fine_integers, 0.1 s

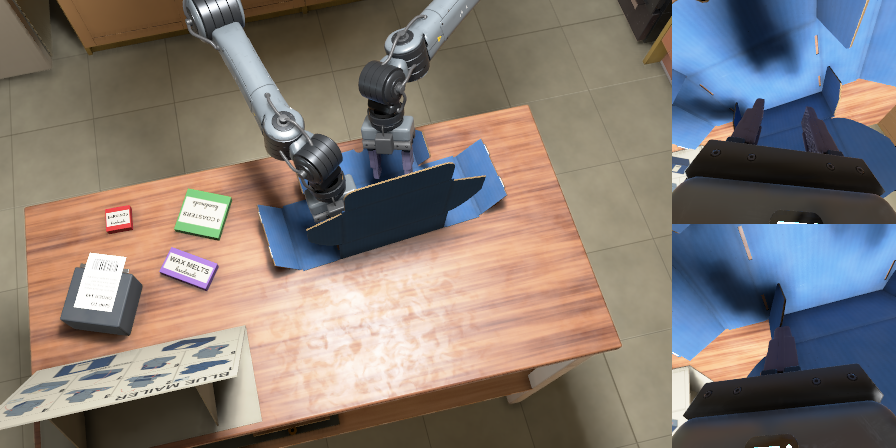R 528 -105 89, 31 14 -94, -6 99 13, 0. L 441 20 113, 42 2 -91, 42 88 22, 54. Base. Camera 1029 -225 1343, -38 8 -92, 25 97 -2
52758,-10515,8858,-540,28202,2015,0,44066,1991,11308,6528,26398,1783,5378,0,0,0

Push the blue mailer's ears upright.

52531,-10796,7151,-510,28224,1880,0,42758,3797,12508,10405,25260,2531,2076,-3,12,-1
